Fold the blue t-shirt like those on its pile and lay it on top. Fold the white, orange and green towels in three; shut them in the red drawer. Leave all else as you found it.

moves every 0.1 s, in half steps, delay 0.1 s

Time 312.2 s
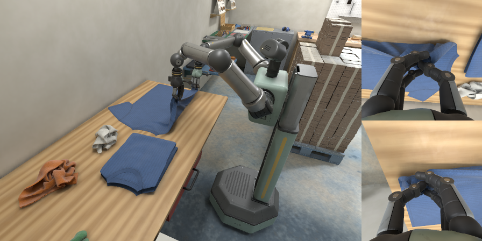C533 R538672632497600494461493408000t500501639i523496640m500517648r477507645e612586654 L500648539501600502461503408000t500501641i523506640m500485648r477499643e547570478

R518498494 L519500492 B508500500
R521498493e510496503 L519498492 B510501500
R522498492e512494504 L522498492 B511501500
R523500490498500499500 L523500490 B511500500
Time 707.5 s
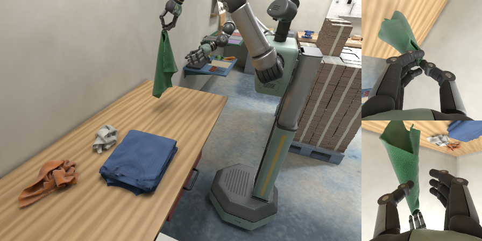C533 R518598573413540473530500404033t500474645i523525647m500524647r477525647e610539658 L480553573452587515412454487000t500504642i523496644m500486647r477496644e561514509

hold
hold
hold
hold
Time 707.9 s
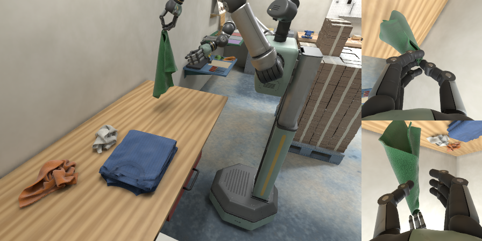C533 R518598573413540473530500404033t500474645i523525647m500524647r477525647e610539658 L480553573452587515412454487000t500504642i523496644m500486647r477496644e561514509

hold
hold
hold
hold
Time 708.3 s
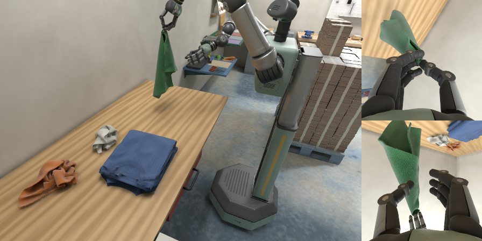C533 R518598573413540473530500404033t500474645i523525647m500524647r477525647e610539658 L480553573452587515412454487000t500504642i523496644m500486647r477496644e561514509

hold
hold
hold
hold
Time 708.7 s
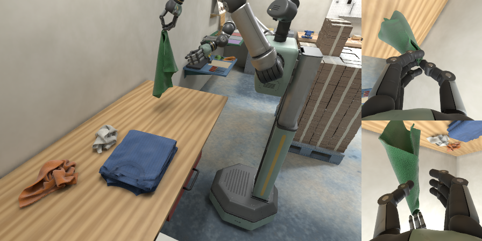C533 R518598573413540473530500404033t500474645i523525647m500524647r477525647e610539658 L480553573452587515412454487000t500504642i523496644m500486647r477496644e561514509

hold
hold
hold
L504498498504494498500
L504498498507488498500e505500507
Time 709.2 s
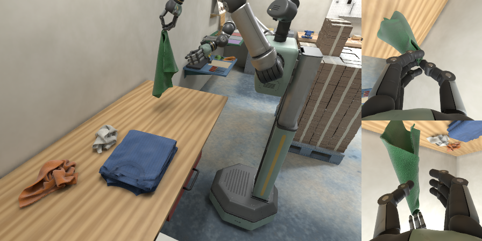C533 R518598573413540473530500404033t500474645i523525647m500524647r477525647e610539658 L480553573452587515412454487000t500504642i523496644m500486647r477496644e561514509

L502500497510482497500
L504498498511480496500
L502498497514476496500
L501498498515472497500e498502506
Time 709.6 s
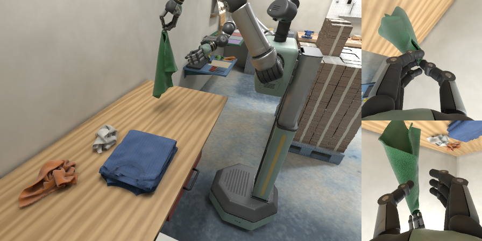C533 R518598573413540473530500404033t500474645i523525647m500524647r477525647e610539658 L480553573453587515413458473000t500504642i523496644m500486647r477496644e562514509

L501500498517470495500e505498507
L504498498518468494500
L504498498519464495500
L504498498521462493500e498502506
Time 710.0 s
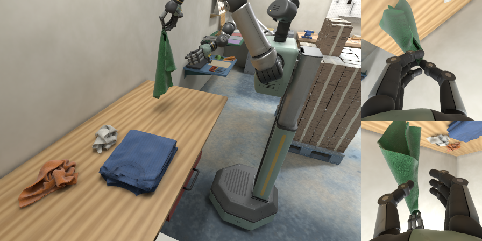C533 R518598573413540473530500404033t500474645i523525647m500524647r477525647e610539658 L480553573453587515421466449000t500504642i523496644m500486647r477496644e562514509

L502500497522460492500
L504498498522460495500e498502506
L504498498523458493500e502500504
L502498497523456493500
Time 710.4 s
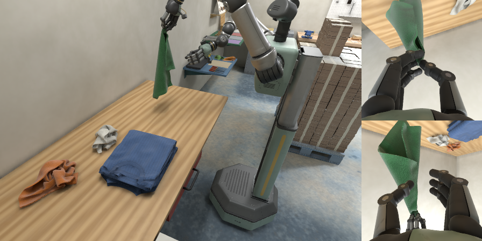C533 R518598573413540473530500404033t500474645i523525647m500524647r477525647e610539658 L480553573453587515439480423000t500503642i523496644m500486647r477496644e562514509

L504498498523456493500e497504507
L503500500525456492500e501502506
L501498498525456492500
L504498498523456493500e496504505
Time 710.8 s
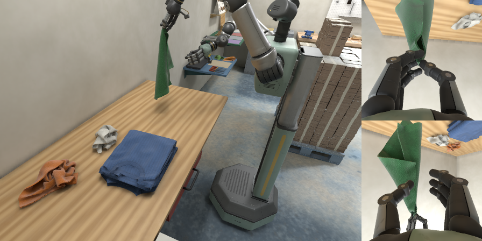C533 R518598573413540473530500404033t500474645i523525647m500524647r477525647e610539658 L480553573453587515468499405000t500503642i523496644m500486647r477496644e562514509

L504498498523454493500e501502506
L502498497523456493500
L504498498523458493500e499502504
L502498497523458493500
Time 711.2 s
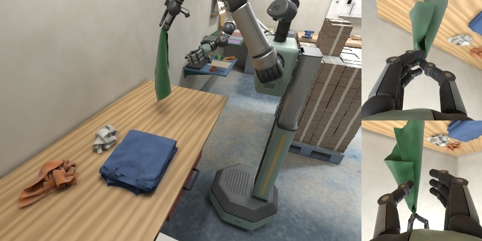C533 R518598573413540473530500404033t500474645i523525647m500524647r477525647e610539658 L480553573453587515501518402000t500503642i523496644m500486647r477496644e562514509

L502498497523460493500
L504500498521462493500e498504506
L502500497519464495500
L503496500519466495500e499502507
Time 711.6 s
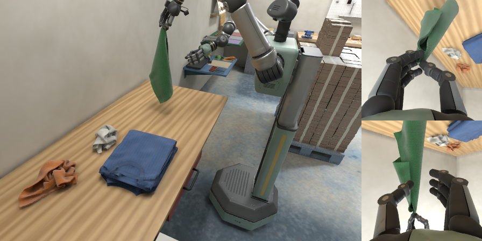C533 R518598573413540473530500404033t500474645i523525647m500524647r477525647e610539658 L480553573453587515532533411000t500503642i523496644m500486647r477496644e562514509

L504498498518468494500
L504498498515472494500e499502507
L502500497514476496500
L502498497512476497500
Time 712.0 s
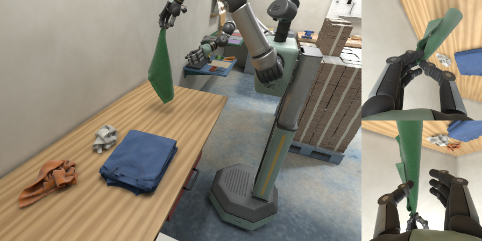C533 R518598573413540473530500404033t500474645i523525647m500524647r477525647e610539658 L480553573453587516553542427000t500503642i523496644m500486647r477496644e562514509

L502498497510480497500e501504508
L503498500507486498500
hold
hold
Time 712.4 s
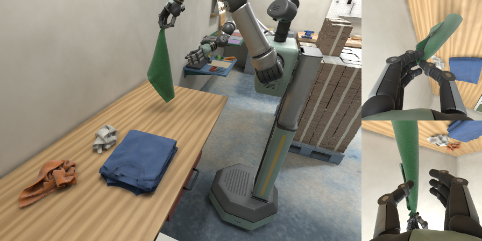C533 R518598573413540473530500404033t500474645i523525647m500524647r477525647e610539658 L480553573453587515565546439000t500503642i523496644m500486647r477496644e562514509

L502498497502500501500
hold
hold
hold
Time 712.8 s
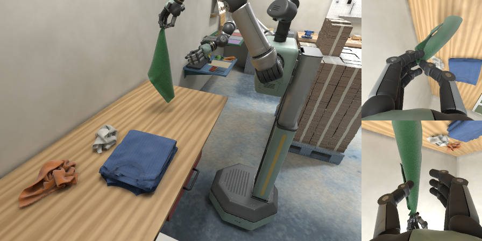C533 R518598573413540473530500404033t500474645i523525647m500524647r477525647e610539658 L480553573452587516565547440000t500503642i523496644m500486647r477496644e562514508

hold
hold
hold
hold
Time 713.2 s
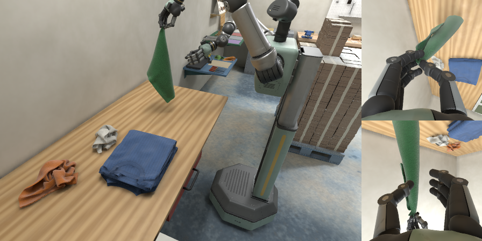C533 R518598573413540473530500404033t500474645i523525647m500524647r477525647e610539658 L480553573452586516565547440000t500503642i523496644m500486647r477496644e562514508

hold
L504500498
hold
hold
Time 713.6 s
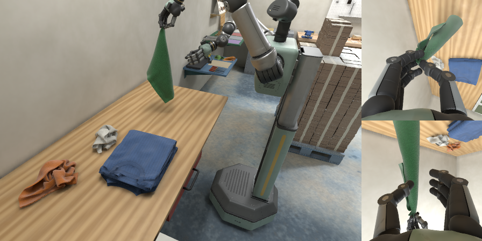C533 R518598573413540473530500404033t500474645i523525647m500524647r477525647e610539658 L480553573452586516565547440000t500503642i523496644m500486647r477496644e562514508

hold
hold
hold
hold
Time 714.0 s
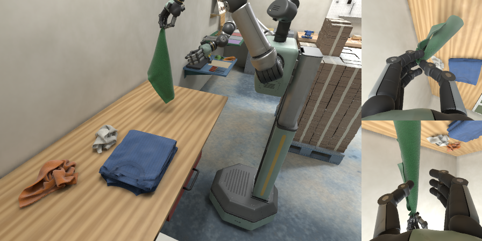C533 R518598573413540473530500404033t500474645i523525647m500524647r477525647e610539658 L480553573452586516565547440000t500503642i523496644m500486647r477496644e562514508

hold
hold
hold
hold
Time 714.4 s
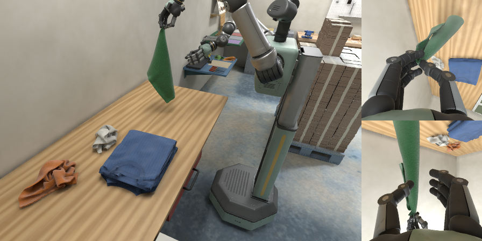C533 R518598573413540473530500404033t500474645i523525647m500524647r477525647e610539658 L480553573452586516565547440000t500503642i523496644m500486647r477496644e562514508

hold
hold
hold
hold
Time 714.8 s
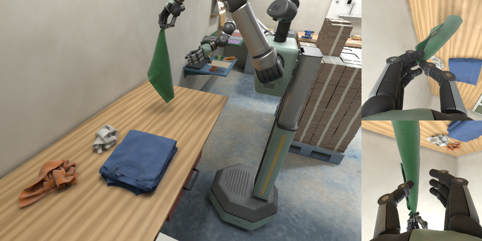C533 R518598573413540473530500404033t500474645i523525647m500524647r477525647e610539658 L480553573452586516565547440000t500503642i523496644m500486647r477496644e562514508

hold
hold
hold
hold
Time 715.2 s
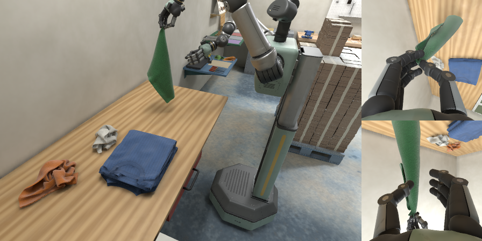C533 R518598573413540473530500404033t500474645i523525647m500524647r477525647e610539658 L480553573452586516565547440000t500503642i523496644m500486647r477496644e562514508

hold
hold
hold
hold
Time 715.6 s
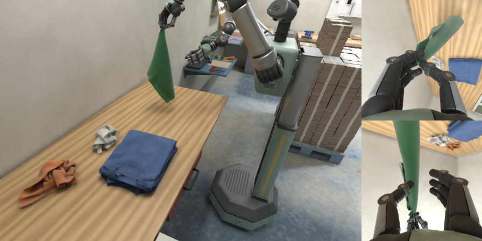C533 R518598573413540473530500404033t500474645i523525647m500524647r477525647e610539658 L480553573452586516565547440000t500503642i523496644m500486647r477496644e562514508

hold
hold
hold
hold
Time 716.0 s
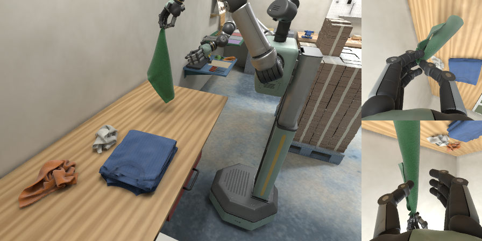C533 R518598573413540473530500404033t500474645i523525647m500524647r477525647e610539658 L480553573452586516565547440000t500503642i523496644m500486647r477496644e562514508

hold
R503502500 L502498497497506500500
R503506500 L502498497493512502500
R503510500 L503498500490516503500
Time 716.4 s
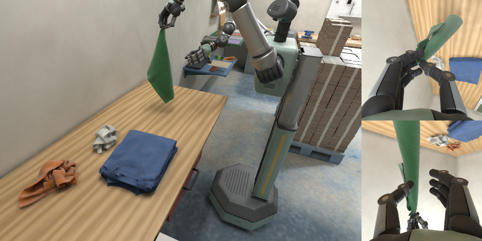C533 R518598573413540473530500404033t500474645i523525647m500524647r477525647e610539658 L480553573453587516563546437000t500503642i523496644m500486647r477496644e562514508

R504512501 L503498500489520504500
R504512501500502503500 L504498498486524504500
R504514501 L504498498486526504500
R504518501500502500500 L504498498485530506500
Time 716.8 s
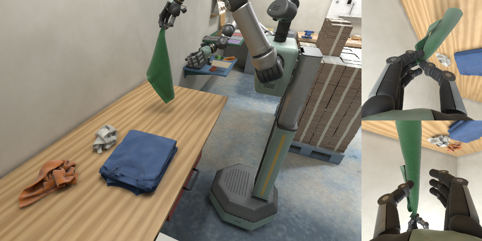C533 R518601574412540473529500404033t500474645i523525647m500524647r477525647e608541659 L480553573453587515552542425000t500503642i523496644m500486647r477496644e563513509

R503520502500502500500 L502498497482534506500
R504520501 L502498497481534505500
R504522501499502502500 L504500498479536507500
R503524502 L503498500479540507500
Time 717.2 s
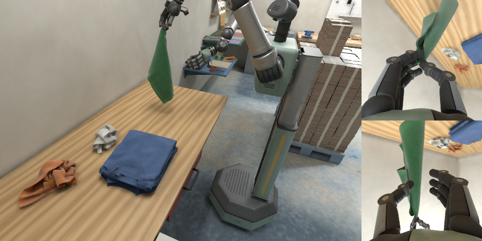C533 R518606574412539474528500404033t500474645i523525647m500524647r477525647e607544659 L480553573453587515527531409000t500503642i523496644m500486647r477496644e564512509

R506524502 L502498497479540507500
R506524502500502503500e492516504 L502498497478542508500
R504526501 L502498497477542507500e495504506
R504526501 L504498498477542507500
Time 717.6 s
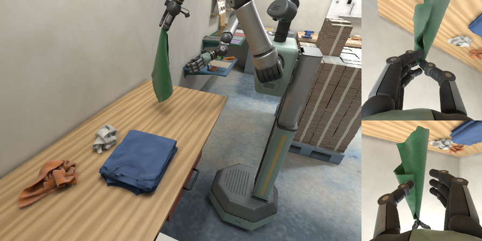C533 R519612575411538476526500404033t500474645i523525647m500524647r477525647e605548660 L480553573452587515495515401000t500503642i523496644m500486647r477496644e566511508

R503526502499502502500 L503500500477544507500
R503526502 L503498500475544508500e495508503
R505526504502502501500 L504498498478544508500
R505526504502502501500 L502498497477544507500e493508505
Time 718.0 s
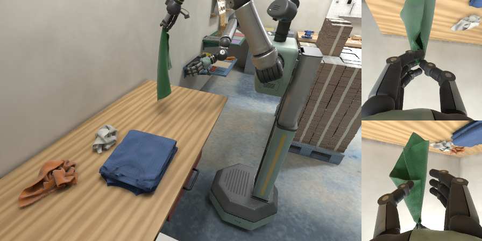C533 R519618576410537477525500403033t500474645i523525647m500524647r477525647e603553661 L480553574452587515463496407000t500503642i523496644m500486647r477496644e566511509

R506526499499502502500 L502498497477544507500
R504526501499502502500 L502500497477542507500
R503524502 L502498497478540508500e493504505
R503522502499502502500 L504498498479538507500
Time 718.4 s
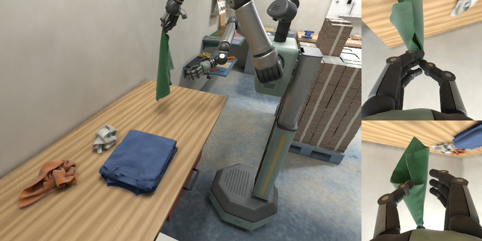C533 R519624577410537478524500403033t500474645i523525647m500524647r477525647e602559663 L480553573453587515436478427000t500503642i523496644m500486647r477496644e566511509

R504522501e494518501 L502498497479538507500
R504520501500502503500 L504498498481536508500e496504505
R504518501 L504498498482534506500
R504518501 L501498498483530505500
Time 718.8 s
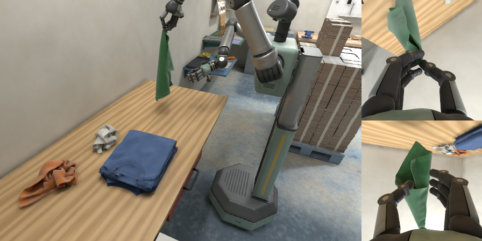C533 R520629578409535479522500402033t500474645i523525647m500524647r477525647e600563663 L480553573452587516420465452000t500503642i523496644m500486647r477496644e566512509

R504516501 L501498498485528506500e495504506
R503514502499502502500 L504498498486526504500
R503512500e498526506 L504500498489522504500
R503510500e503530510 L502498497492518504500
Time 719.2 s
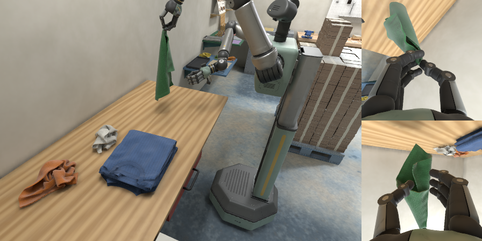C533 R520633579408535480521500402033t500474645i523525647m500524647r477525647e600566664 L480553573453587515413457474000t500503642i523496644m500486647r477496644e566511509

R503506500e504526508 L502498497493514502500
R503504500e502516504 L504498498494508501500
R501500498e500508500
hold
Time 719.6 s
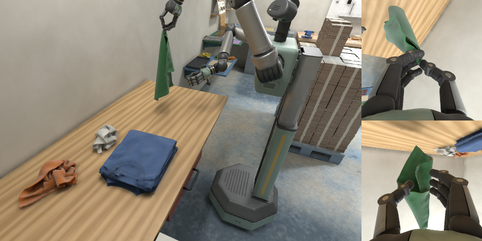C533 R520635579408535480521500402033t500474645i523525647m500524647r477525647e600571665 L480553573453587515412455484000t500503642i523496644m500486647r477496644e566511509

hold
hold
hold
hold
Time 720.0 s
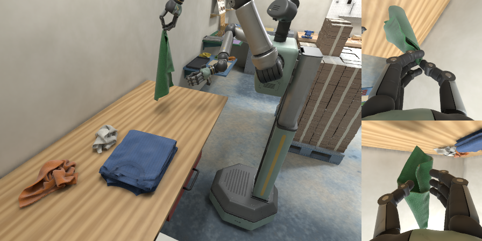C533 R520635579408534480521500402033t500474645i523525647m500524647r477525647e600572665 L480553573453587515412455484000t500503642i523496644m500486647r477496644e567511509

R501498496
hold
hold
hold
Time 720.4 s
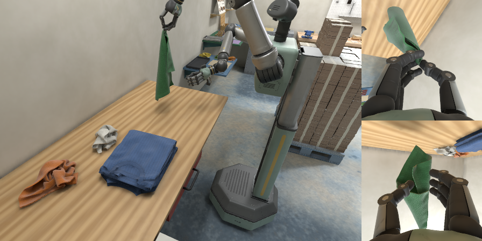C533 R520635578408534480521500402033t500474645i523525647m500524647r477525647e600572665 L480553573453587515412455484000t500503642i523496644m500486647r477496644e567511509

hold
hold
hold
hold
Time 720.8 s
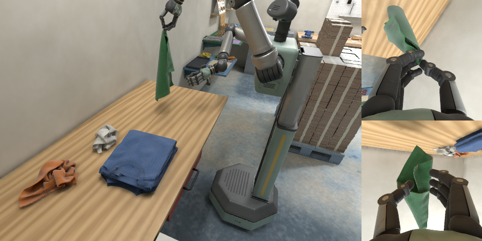C533 R520635578408534480521500402033t500474645i523525647m500524647r477525647e600572665 L480553573453587515412455484000t500503642i523496644m500486647r477496644e567511509

hold
hold
hold
hold
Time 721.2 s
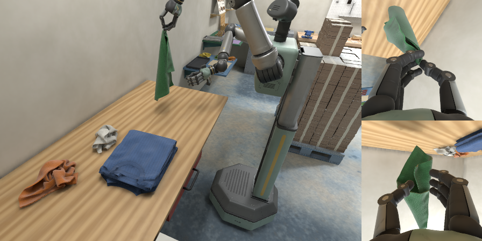C533 R520635578408534480521500402033t500474645i523525647m500524647r477525647e600572665 L480553573453587515412455484000t500503642i523496644m500486647r477496644e567511509

hold
hold
hold
hold
hold
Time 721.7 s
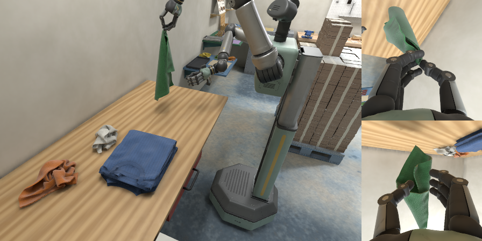C533 R520635578408534480521500402033t500474645i523525647m500524647r477525647e600572665 L480553573453587515412455484000t500503642i523496644m500486647r477496644e567511509

hold
hold
hold
hold
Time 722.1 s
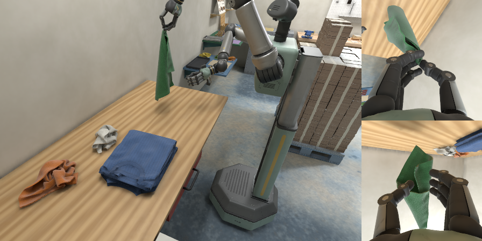C533 R520635578408534480521500402033t500474645i523525647m500524647r477525647e600572665 L480553573453587515412455484000t500503642i523496644m500486647r477496644e567511509

hold
hold
hold
hold
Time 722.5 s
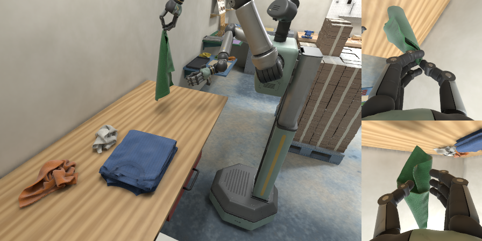C533 R520635578408534480521500402033t500474645i523525647m500524647r477525647e600572665 L480553573453587515412455484000t500503642i523496644m500486647r477496644e567511509

hold
hold
hold
hold
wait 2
